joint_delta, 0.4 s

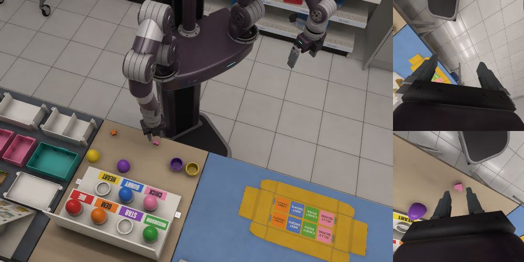R joints 49 7 93 94 1 -13 -39, 152 -295 68, -1 0 -100, 19 98 0, 37. L joints 14 0 1 126 0 53 -14, 324 256 424, 0 0 -100, 0 100 0, 94. Torso joints 844. Base. Camera 850 -556 1405, -41 28 -87, 52 85 3

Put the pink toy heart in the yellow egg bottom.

R506562485473484484505500 L499501499500500501501500 B500500500
